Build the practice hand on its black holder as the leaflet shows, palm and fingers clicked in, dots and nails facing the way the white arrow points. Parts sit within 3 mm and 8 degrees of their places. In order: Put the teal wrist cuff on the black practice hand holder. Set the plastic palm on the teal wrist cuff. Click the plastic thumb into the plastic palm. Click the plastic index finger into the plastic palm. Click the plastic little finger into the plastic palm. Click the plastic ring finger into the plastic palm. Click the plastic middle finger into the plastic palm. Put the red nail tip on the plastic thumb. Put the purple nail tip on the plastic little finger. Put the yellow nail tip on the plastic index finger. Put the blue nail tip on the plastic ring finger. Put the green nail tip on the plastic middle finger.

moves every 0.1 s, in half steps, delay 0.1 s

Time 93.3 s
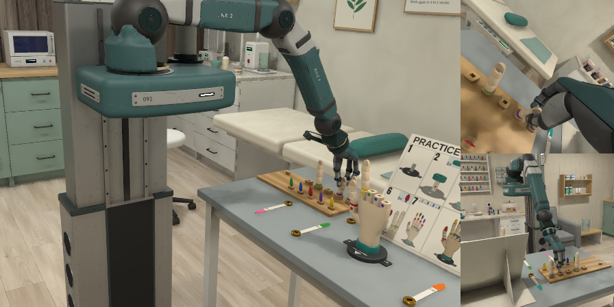C518 R597631585500600500584500555013t517533625i521561625m504560625e529510537

Ri500494499
Rt499504498
R500496500t500505498
R500480500t500507498i500497499
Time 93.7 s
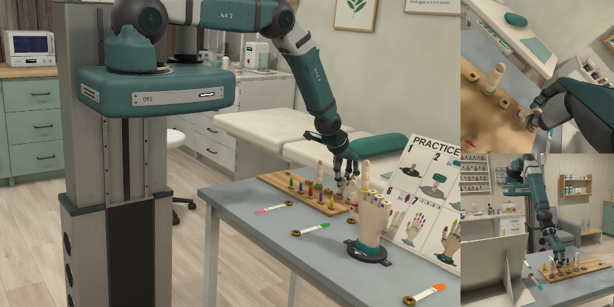C518 R597631585500600500584500555012t515533625i521559626m504560625e529510537

R498462500
R492440495
R485422491
R479410486
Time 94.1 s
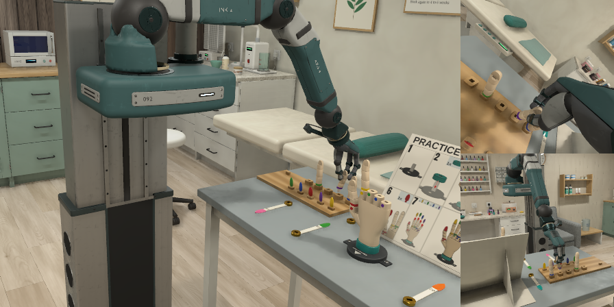C518 R596624585500600500584500555011t515534624i521559626m504561625e528502536

R477406484
R474404481
R468408479
R456418472
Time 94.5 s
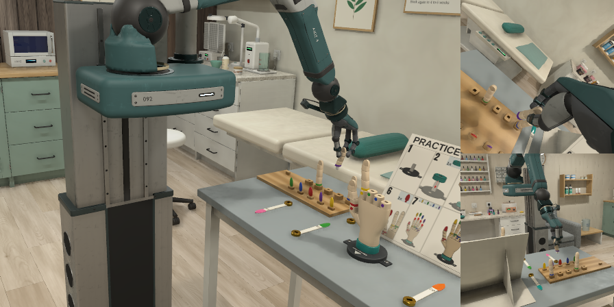C518 R591604582501600500584499555011t515534624i521559626m504561625e524481533

R445428465
R434444458
R426464453
R436480460
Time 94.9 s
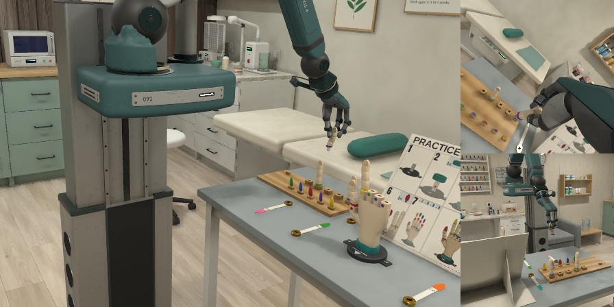C518 R580588575501600500584499555011t515534624i521559626m504561625e516463528

R451492469
R473498483
R490500495
hold
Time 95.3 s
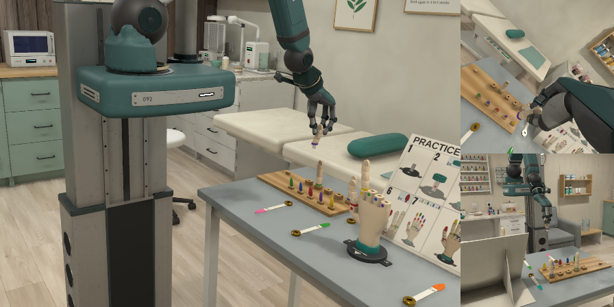C518 R569585568500600500584499555011t515534624i521559626m504561625e511456525

hold
hold
B506500500
B517500500
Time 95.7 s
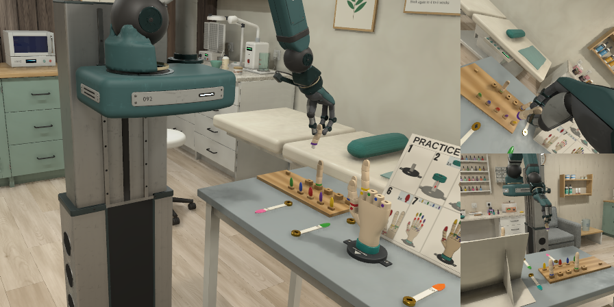C518 R569585568500600500584500555011t515534624i521559626m504561625e511456525

R502500496 B530500499
B540500499
B550500499
B557500499
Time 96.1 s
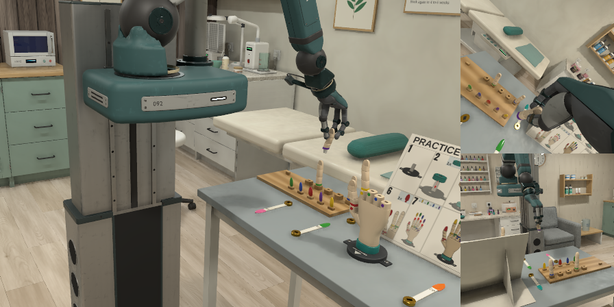C518 R577586556500600500584500555011t515534624i521559626m504561625e518456516

B562500498
B564500498
B564500498
B562500498
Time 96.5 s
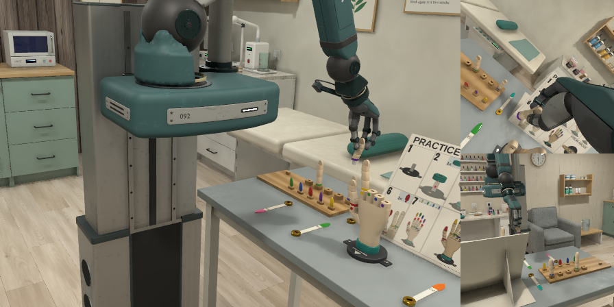C518 R593586533500600500584500554011t515534624i521559626m504561625e533456494

B557500498
B551500498
B542500499
B531500499
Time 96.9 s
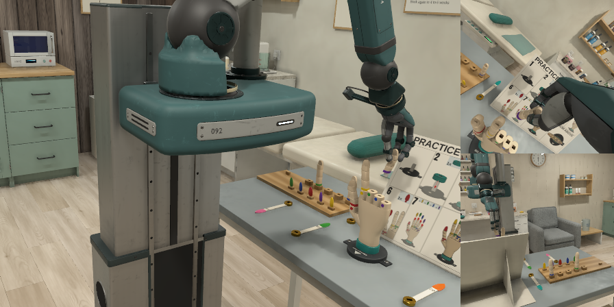C518 R607586512500600500584500554011t515534624i521559626m504561625e547456473

B519500500
hold
hold
B500500500
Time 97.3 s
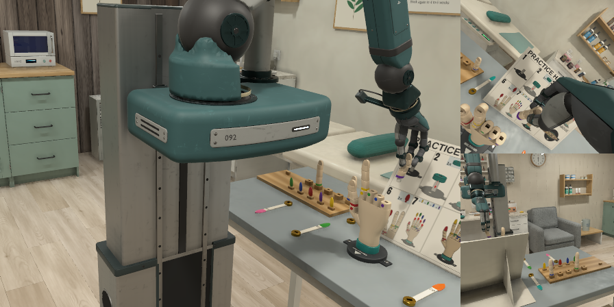C518 R610586507500600500584500554011t515534624i521559626m504561625e552456465

hold
hold
hold
hold
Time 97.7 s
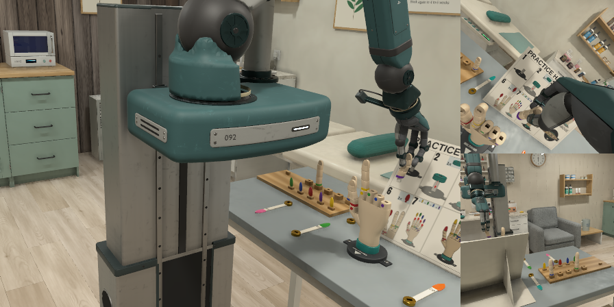C518 R611586506500600500584500554011t515534624i521559626m504561625e552456465

hold
hold
R487508489502502500500
R474518479502506502500
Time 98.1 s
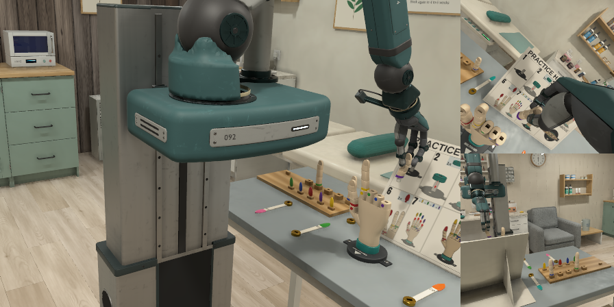C518 R610586506500600500584500554011t515534624i521559626m504561625e552456465

R470522473504508502500
R472524473504508502500
R480524478
R485524487500502502500
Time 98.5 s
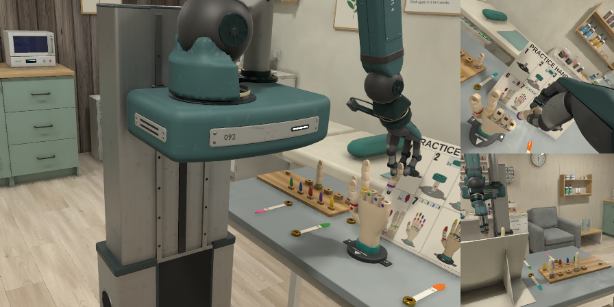C518 R604591501498600503587500549011t515534624i521559626m504561625e553457464

R493524493
R496522498
R500520500
R500518500
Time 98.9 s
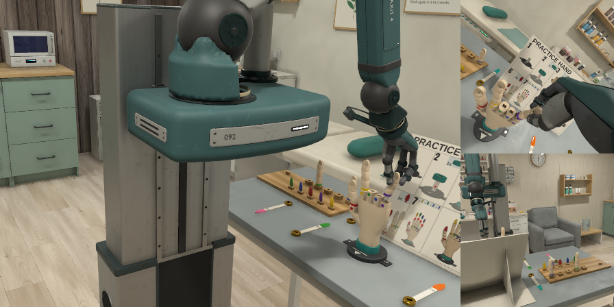C518 R603596500498600502587501549011t515534624i521559626m504561625e555460465

R500510500
hold
hold
hold
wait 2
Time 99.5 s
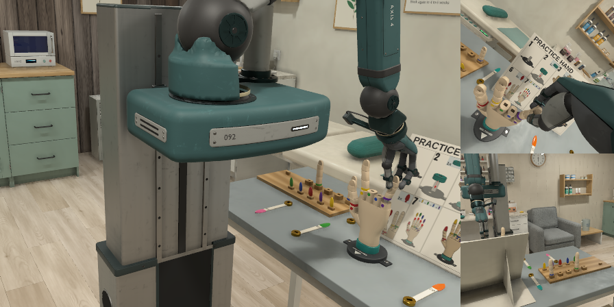C518 R603598500498600503587501549011t515534624i521559626m504561625e556462466

Rt501507498i499494498m501497499
Rt502515495i499488496m501494498
Rt503523491i499484493m501492496
Ri499484494m500493497
R498500500
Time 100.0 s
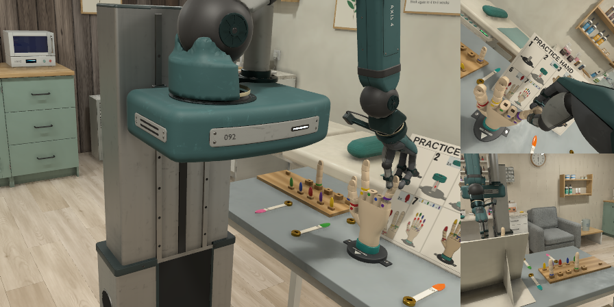C518 R603598500498600503587501549009t515535624i522558625m505560625e556461466

R496502500
R494504499
R494506499
R494510501
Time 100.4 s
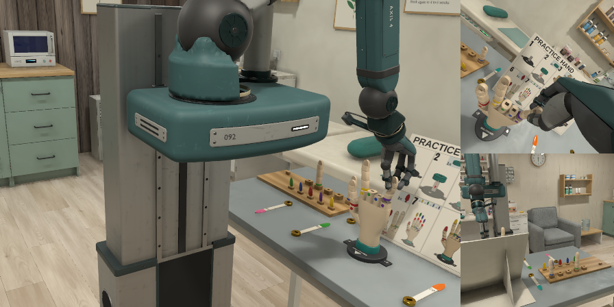C518 R602598500498600503587501549008t515535624i522558625m504560625e556462467

R496514502
R498514502
R496518502500500500500
R496520502
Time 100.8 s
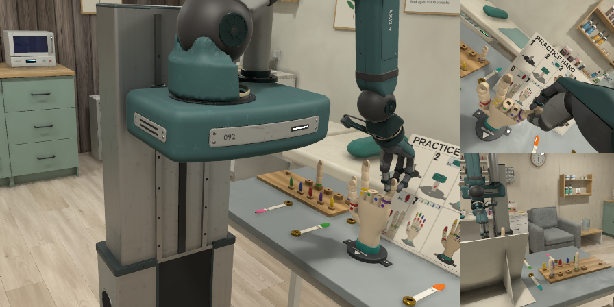C518 R602600500498600503587500549008t514535624i522556625m504560625e557463467

R496520502
hold
hold
R498510500
R498502500
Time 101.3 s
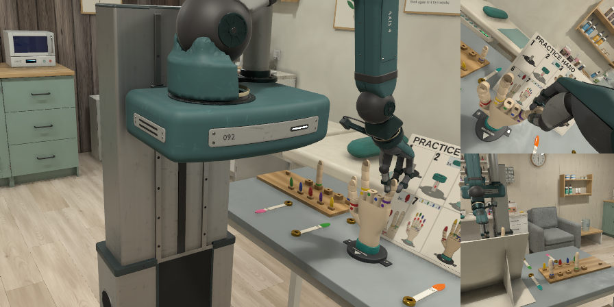C518 R602600500499600504587499549007t514536623i522556625m504560625e557464467

R498494500
R500488500
hold
hold
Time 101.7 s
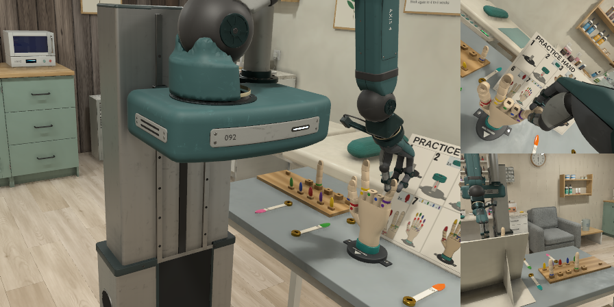C518 R601599500498600503587501549007t514536623i522556625m504561625e557463467

Rt502515494i499490495m501493497
Rt501505499i499496499m500498499
Rt500499500i500501500m500501500
Rt500497500i500503500m500503500
Rt500496500i500505500m500505500
